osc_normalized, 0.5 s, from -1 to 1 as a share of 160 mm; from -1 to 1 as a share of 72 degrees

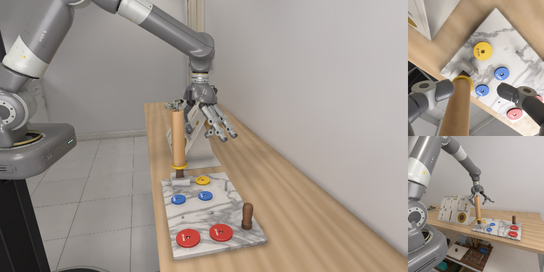R 608 126 198, -4 -9 -100, 81 -59 2, 56, tips 0 -41 163, 30 125 157, 0 39 166, -30 124 157. Camera 649 -740 516, -2 93 -35, 100 2 0

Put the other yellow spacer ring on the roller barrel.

[0.104, -0.083, -0.606, -0.025, 0.021, -0.001, 0.27, 0.000, 0.000, 0.000, 0.000, -0.012, 0.007, 0.000, 0.000, 0.000, 0.000, 0.000, 0.000]
